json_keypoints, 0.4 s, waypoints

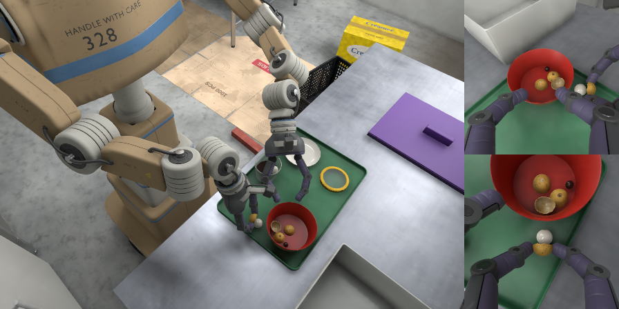R 552 -55 34, 32 16 -94, 43 -90 0, 20, tips 0 -17 146, 0 19 146. L 590 24 83, 59 -54 -60, -71 -71 -6, 34, tips 0 26 146, 0 -25 147. Base. Camera 713 -317 734, -38 43 -82, 75 67 1
{"right": {"points": [513.5, -73.5, 146.5, 543.0, -36.8, 34.4, 560.1, -72.9, 34.2], "thumb": [0.0, -17.4, 145.9], "index": [0.0, 19.1, 146.4]}, "left": {"points": [519.9, 89.2, 155.0, 571.3, 5.3, 81.2, 609.5, 43.5, 84.2], "thumb": [0.0, 25.7, 146.2], "index": [0.0, -25.1, 146.7]}, "base": [0.0, 0.0, 0.000]}

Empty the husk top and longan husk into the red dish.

{"right": {"points": [509.8, -75.0, 188.1, 541.7, -45.4, 75.5, 552.6, -68.1, 75.4], "thumb": [0.0, -8.7, 142.9], "index": [0.0, 6.3, 142.3]}, "left": {"points": [493.9, 117.8, 167.8, 546.8, 34.3, 96.7, 578.3, 60.7, 101.2], "thumb": [0.0, 21.2, 145.2], "index": [0.0, -18.6, 145.2]}, "base": [0.0, -0.1, 0.000]}
